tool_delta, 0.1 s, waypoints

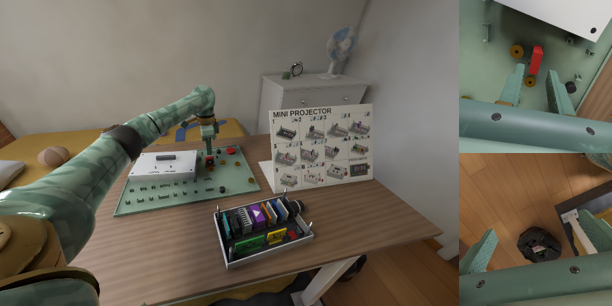R 528 303 -109, 0 100 0, -100 0 3, 110. L -86 389 573, 1 100 0, -21 0 98, 30. Base. Head 36 35. Camera 1284, 0 58 82, 100 0 0

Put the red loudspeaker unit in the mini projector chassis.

R500500499 L500500537500500500500 B500500500 E499501
